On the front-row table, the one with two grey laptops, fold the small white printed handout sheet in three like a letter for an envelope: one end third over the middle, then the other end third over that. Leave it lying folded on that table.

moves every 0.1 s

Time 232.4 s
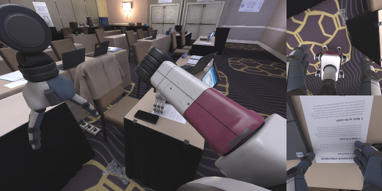C532 R531624409503600507457507410099t500441645i523557646m500558646r477558646e509531336 L447561310500600500580500560126t500576645i523426647m500426647r477426647e406497243

Rm500497501r500497501
Ri500496501r500496501
R503494500498498500500
R501480496495494502500t500490497
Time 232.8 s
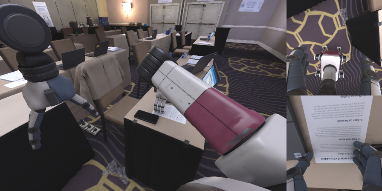C533 R531623408502600505458505409103t500436644i523555647m500556647r477556647e510530336 L447561310500600500580500560126t500576645i523426647m500426647r477426647e405497242

R503475493495483502500t500493498i500500501m500499500r500499500e509478500
R507482490497469501500t500502501i500502500m500501500r500501500
R511493491499461500500t500510503r500502500
R512499493500460500500t500511503
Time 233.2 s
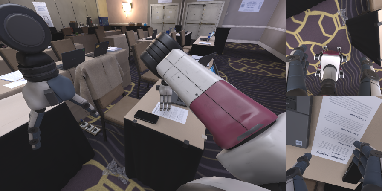C533 R534616404500600500503500400104t500435644i523556647m500556647r477556647e513522336 L447561310500600500580500560126t500576645i523426647m500426647r477426647e405497242

R512502493500460500500t500509502
R512503492500459500500
R512506493500459499500t500503500e514490503
R512509494500459499500
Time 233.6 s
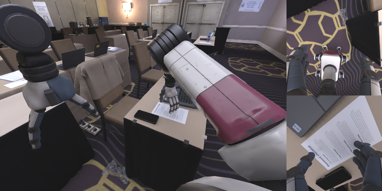C533 R539618402500600500559500419097t500441645i523556647m500556647r477556647e518517337 L447562310500600500580500560126t500576645i523426647m500426647r477426647e405497242

R512510493500459500500
R512510493500460500500
R508507495500471500500
R504503498500487500500
